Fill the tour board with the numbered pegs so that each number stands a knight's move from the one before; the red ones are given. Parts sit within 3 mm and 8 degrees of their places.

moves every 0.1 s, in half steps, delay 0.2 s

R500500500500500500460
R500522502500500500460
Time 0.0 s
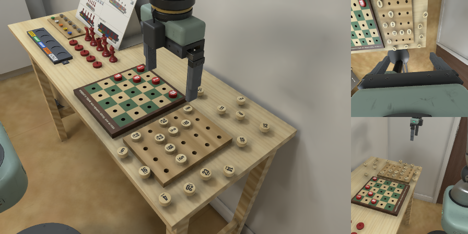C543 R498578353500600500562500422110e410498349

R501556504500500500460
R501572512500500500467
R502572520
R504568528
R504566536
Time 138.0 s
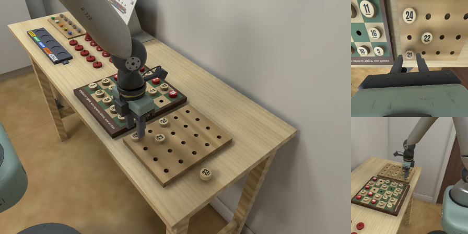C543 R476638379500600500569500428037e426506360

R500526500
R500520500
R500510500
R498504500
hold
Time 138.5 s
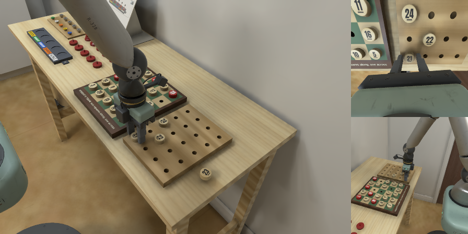C543 R476644379500600500569500428037e431509362

R500500500
R500500500500500500463
hold
hold
hold
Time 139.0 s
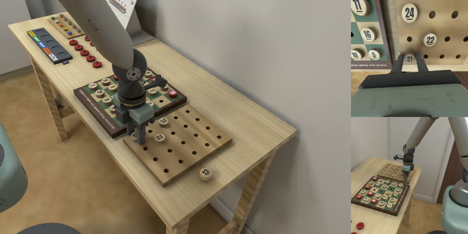C543 R476644379500600500569500428028e431509362

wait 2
R500480500
R500460500
R499452504
R499456515
R495470536
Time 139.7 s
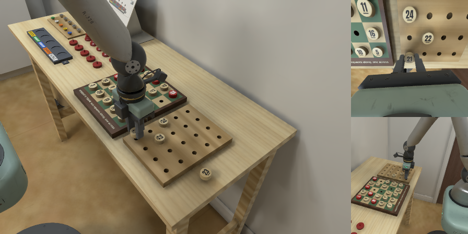C543 R476639379500600500569500428027e428507361

R492484557
R488496578
R483500595
R483500604
R483500606
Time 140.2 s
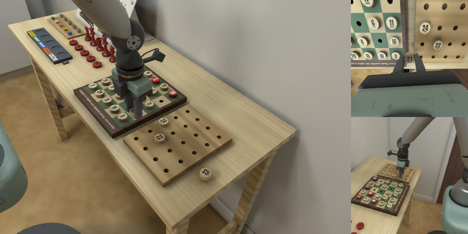C543 R474633394500600500569500428027e423505364

R483504604
R484508599
R486510587
R489512572
R492514549
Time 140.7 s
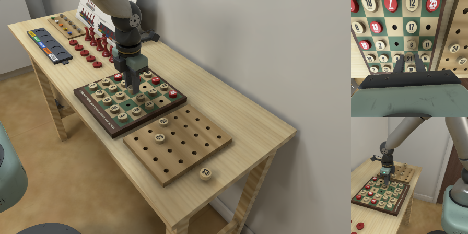C543 R469634422500600499569500428027e423510378

R496512528
R498506511
hold
hold
R500514500
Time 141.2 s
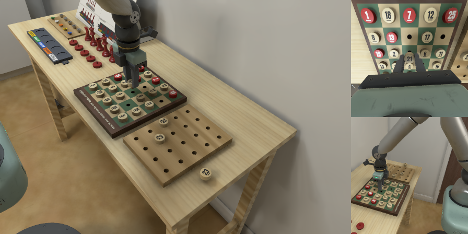C543 R468637432500600500569500428027e424514385

R500528502
R502530502
R500524500
R500518500
R500514500
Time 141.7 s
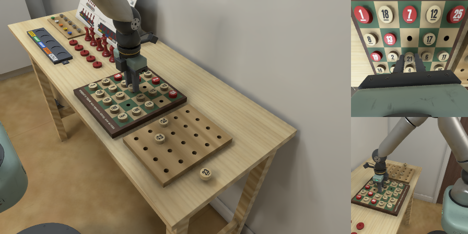C543 R468642432500600500569500428027e426516387

R500508500
hold
R500502500
hold
R500502500500502500510
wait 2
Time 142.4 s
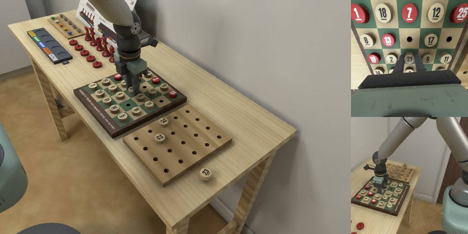C543 R468644432500600500569500428027e427518388

hold
R500496500
R500484500
R500470500
R503466495
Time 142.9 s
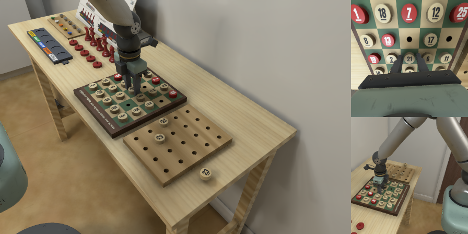C543 R468644432500600500568500427037e427518388

R506468489
R514476470
R523484452
R531492432
R536498419
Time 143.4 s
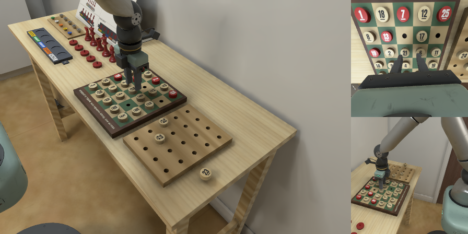C543 R470636427500600500568500427037e425514383

R541500412
R541500412
R539500412
R541500412
R541500414
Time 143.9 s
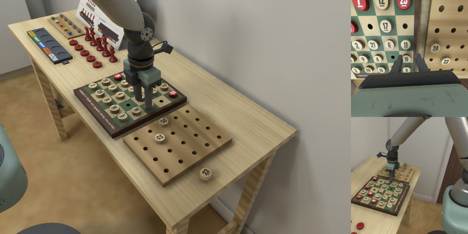C543 R480635404500600500568500427037e428510372

R540500416
R533504426
R528508439
R518510461
R510512478
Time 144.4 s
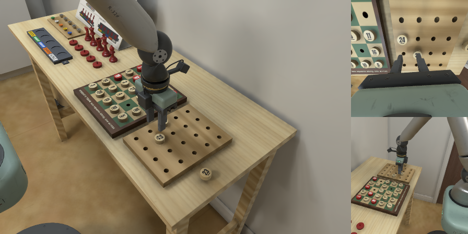C543 R490636382500600500568500427037e433510362

R504508489
hold
hold
R500500502
hold
hold
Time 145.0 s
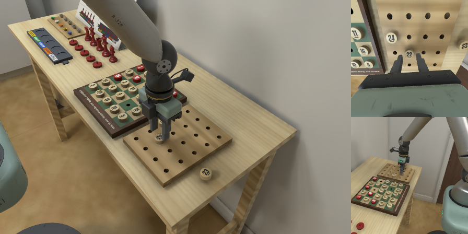C543 R492638377500600500568500427037e435511360

R500512500
R500526500
R500530500
R500524500
R500514500
R500506500
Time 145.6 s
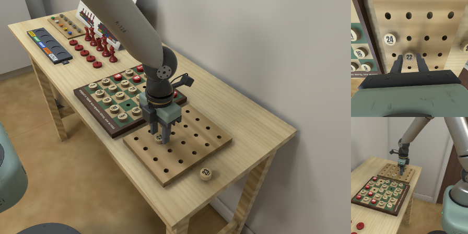C543 R492642377500600500568500427037e438513361

R500502500
R500500500500498500463
R500500500
hold
hold
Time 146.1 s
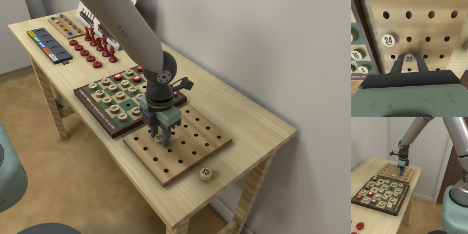C543 R492644377500600500569500427027e439514361

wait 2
R500480500
R500460502
R499452506
R499456515
R499470535
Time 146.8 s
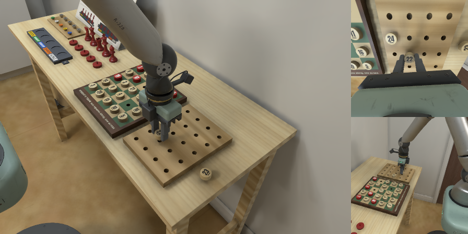C543 R492639378500600500569500428027e437512360

R500486559
R499496584
R497500601
R498502609
R500506606
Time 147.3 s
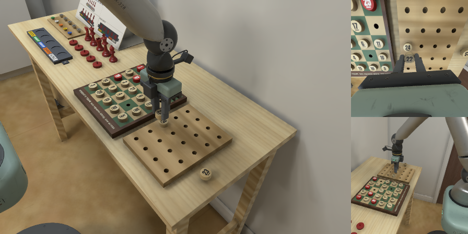C543 R492633393500600500569500428027e433511365

R499510592
R497514574
R498514549
R500512529
hold
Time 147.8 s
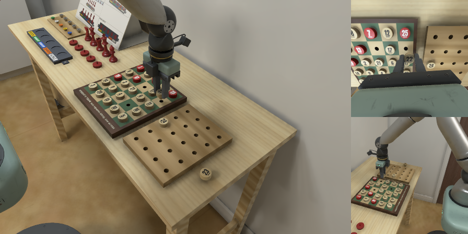C543 R492635418500600500569500428027e436518378

R500502502
hold
hold
R500514500
R500528502
R500530502
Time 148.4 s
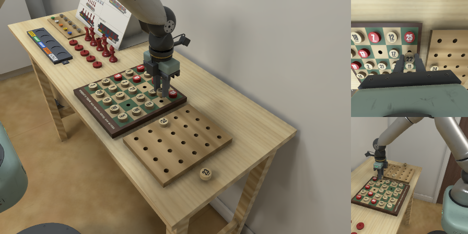C543 R492637421500600500569500428027e436519380

R500522500
R500518500
R500516500
R500508500
hold
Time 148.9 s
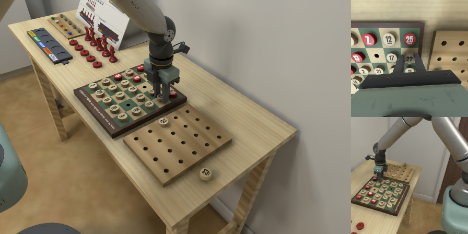C543 R492643421500600500569500428027e439523382

hold
R500500500500500500510
hold
hold
hold
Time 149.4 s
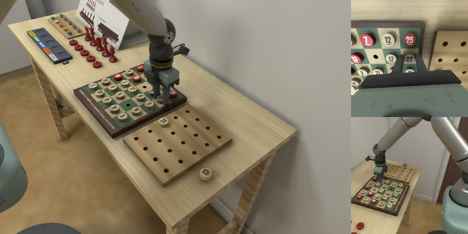C543 R492644421500600500569500428037e439523383

R502492500
R502478500
R502468498
R502466491500498500500
R510470478500494500500
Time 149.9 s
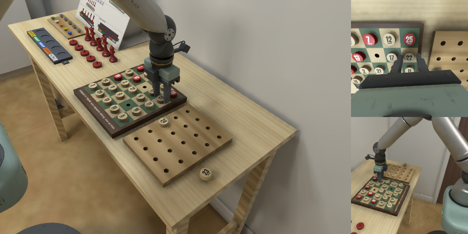C543 R492641421500600500569500428037e439522382

R518478457500488500500
R528490437500480500500
R536496417500474500500
R539500406500472500500
R541500403500472500500
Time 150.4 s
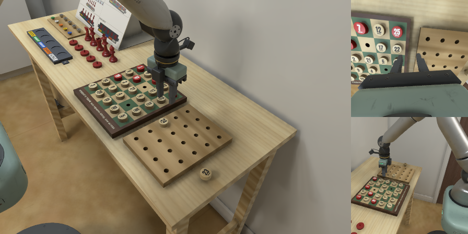C543 R497635409500600500577500437037e438518375

R541500403500472500500
R541500403500472500500
R541500403500472500500
R543500403498472500500
R543500403498472500500
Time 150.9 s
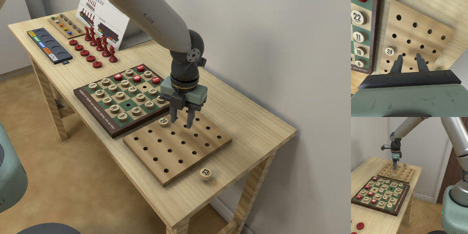C543 R508635382500600500592500460037e444517359

R541500405500472500500
R539504412500476500500
R531516426500480500500
R523520446500484498500
R515516464500490498500
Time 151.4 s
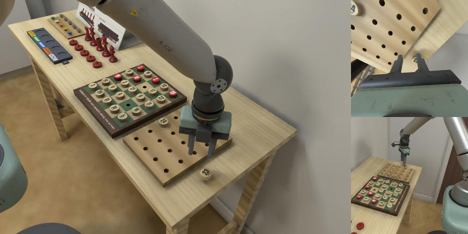C543 R519636356499600500599500484037e450520345

R506510482500494500500
R503506493500498500500
hold
hold
R500512500
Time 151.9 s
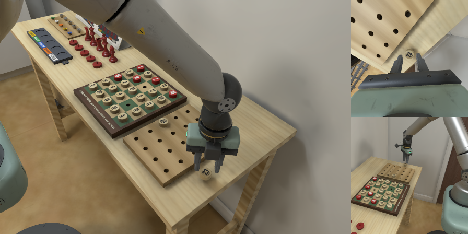C543 R522639350500600500600500492037e453523339

R500524500
R500530500
R500524500
R498516500
hold
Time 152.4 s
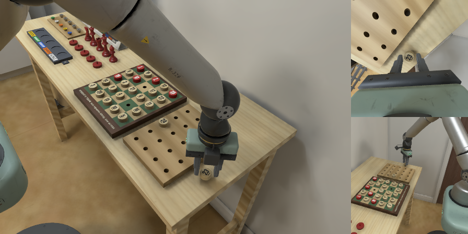C543 R522644350500600500600500491037e455525340

hold
R502500502500500500463
hold
R500500500
hold
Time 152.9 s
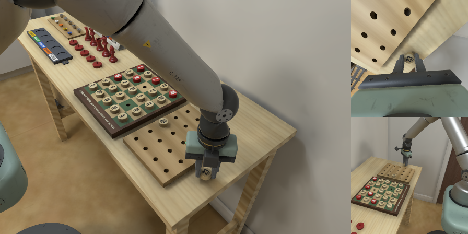C543 R522646350500600500600500491027e456527340

hold
hold
R500480500
R500460500
R495452505500504500500
R490454510500508500500
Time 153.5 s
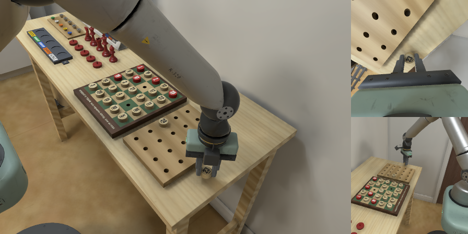C543 R522643350500600500600500491027e455526340

R477464525500520500500
R464474542500534500500
R449488560500546500500
R438496572500556502500
R434500577500560502500
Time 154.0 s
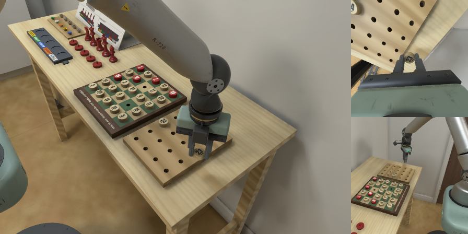C543 R516633357501600500596499471027e447518344

R434500575500562500500
R432500576500562500500
R433500578500560502500
R433500578500560502500
R433500578500562500500
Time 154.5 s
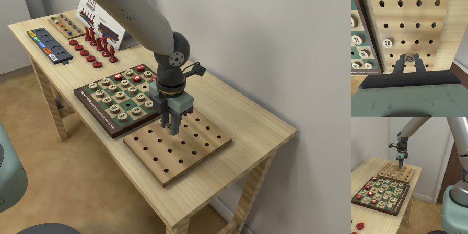C543 R497633379500600500564500423027e436511358

R433500578500562500500
R434500575500560500500
R434504575500562502500
R434506575500560502500
R444510565500552500500
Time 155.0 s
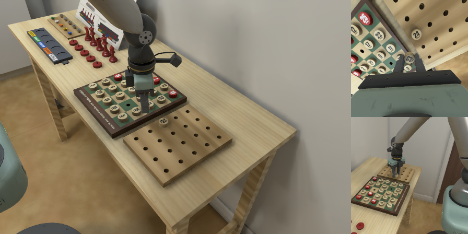C543 R479633400500600500510500401027e425508371

R456514552502542500500
R471514535502528500500
R482512520500516500500
R492506510500508500500
R498502502
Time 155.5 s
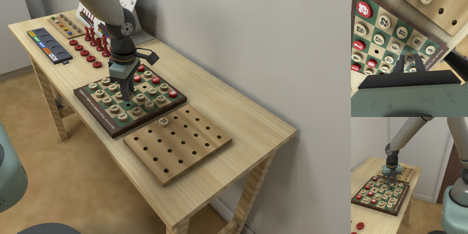C543 R466636415500600500471500404027e418509381

hold
hold
R500514500
R500526500
R500528498
R500524498
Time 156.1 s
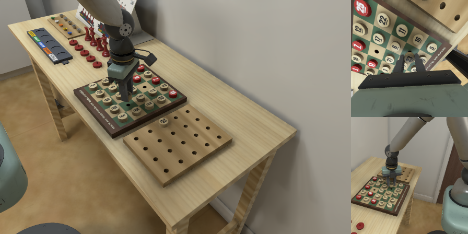C543 R466638415500600500469500405027e418510382

R500520500
R500516502
hold
hold
R500500500500500500510
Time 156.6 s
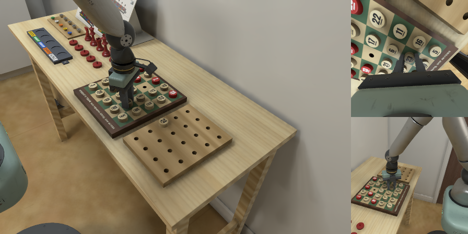C543 R466644415500600500469500405027e421513385

hold
hold
hold
R500498500
R500486500
R502470500
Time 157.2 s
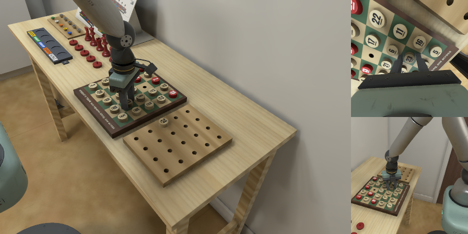C543 R466644415500600500469500405037e421513385

R505464497500496500500
R509468492500490500500
R523476483500480500500
R539486471500466500500
R557494459500450500500
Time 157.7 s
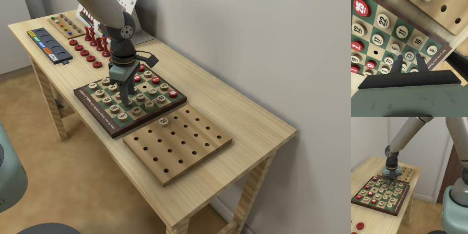C543 R467637414500600500472500404037e418510382

R567498451500440500500
R571500448498436500500
R571500448500436500500
R562504454500444500500
R549508463500456500500
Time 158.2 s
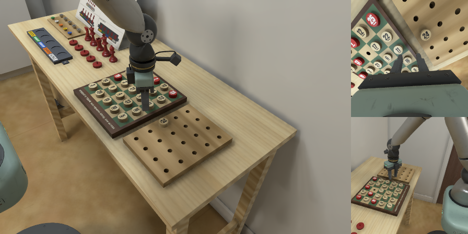C543 R483635403500600500520500402037e428511374

R532512477500470500500
R519512486500484498500
R507508494500492498500
hold
hold
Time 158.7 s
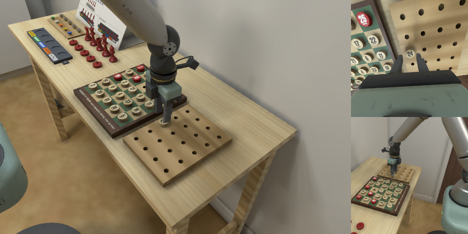C543 R494638394500600500554500416037e437514368

hold
R500512500
R500526500
R500530500
R500524500
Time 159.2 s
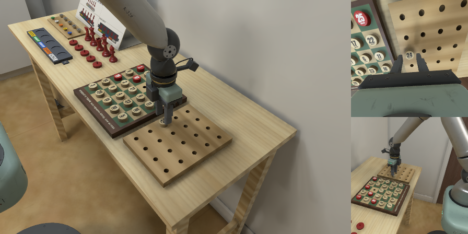C543 R495640394500600500555500417037e437515368

R500516500
hold
hold
R500500500500500500463
hold
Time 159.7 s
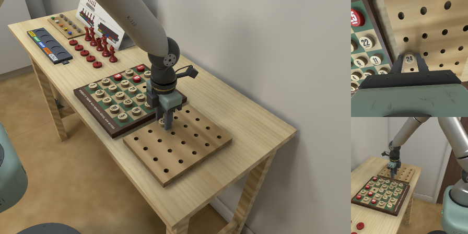C543 R495644394500600500555500417037e440517369

hold
hold
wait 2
R500482500
R500462500
R497452505
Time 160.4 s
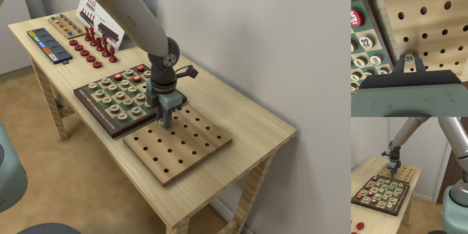C543 R495644394500600500555500417027e440517369

R495454513
R488468531
R482484549
R476494568
R468498582
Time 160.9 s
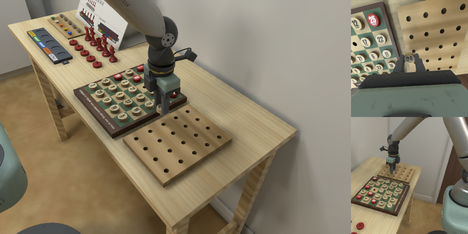C543 R493633399500600500555500417027e434513368

R465500587
R466500589
R466504589
R465508587
R471512576
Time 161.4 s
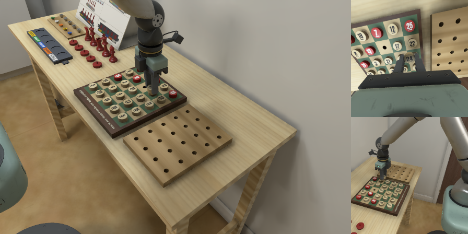C543 R484633422500600500555500417027e431514378

R476514560
R484512540
R491510524
hold
hold
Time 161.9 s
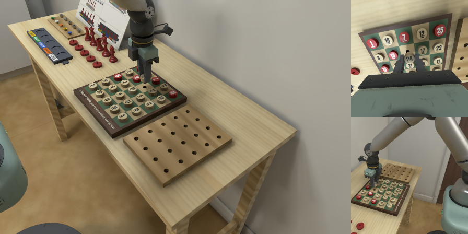C543 R477636439500600500555500417027e429519388

R500500500
hold
R500504500
R502514500
R500526500
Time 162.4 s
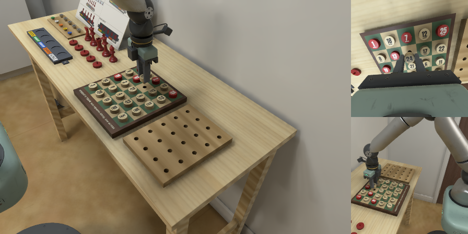C543 R477637440500600500555500417027e429520389

R500528500
R500524500
R500520500
R500514500
R500508500
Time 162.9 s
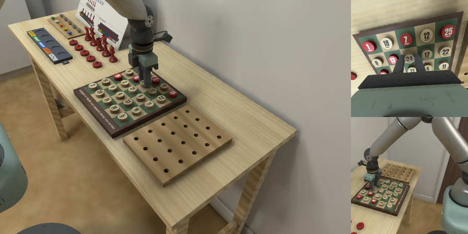C543 R477643440500600500555500417027e431523391

hold
hold
R500500500500502500510
hold
hold
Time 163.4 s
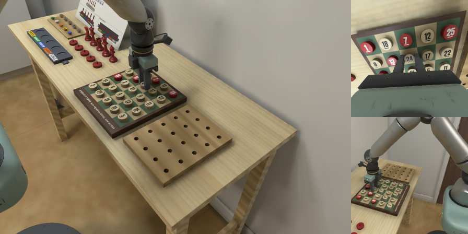C543 R477644440500600500555500417028e432523392

hold
R500492500
R500478500
R500460498500498500540
R498444498500498500540
R492432493500496500529
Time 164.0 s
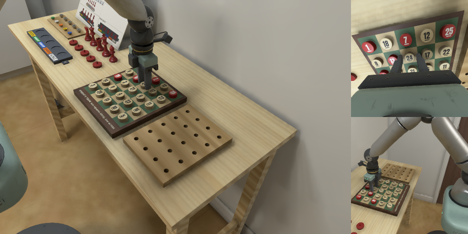C543 R477642440500600500554500416037e431522391

R485420489500494500500
R483414485500492500500
R481418486500490502500
R483430487498492502500
R488446490498496500500
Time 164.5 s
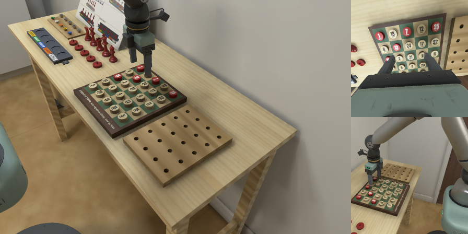C543 R474622437501600500558500419080e423512383

R493466497
R498486498500498500500
hold
hold
hold
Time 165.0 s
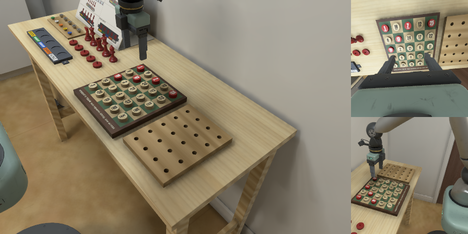C543 R471610435500600500562500422080e418507377

hold
hold
hold
hold
hold
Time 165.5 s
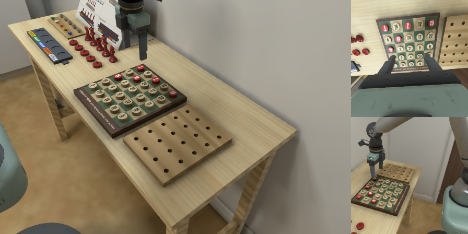C543 R471610435500600500562500422080e418507377

hold
hold
